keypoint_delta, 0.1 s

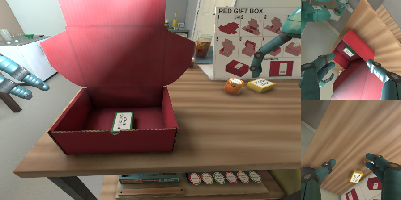R 318 130 272, 11 99 11, -70 0 72, 72, tips 0 -45 146, 12 44 146, -12 44 146. L -217 114 197, 64 77 1, -52 42 74, 76, tips 0 47 146, 12 -46 146, -12 -47 146. Base. Head -4 37. Camera 258, 0 60 80, 100 0 0

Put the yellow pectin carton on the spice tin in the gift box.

R512499516502500494502500506t500500500i500500500m500500500 L500500500502498497498502504t500500500i500500500m500500500 B500500500
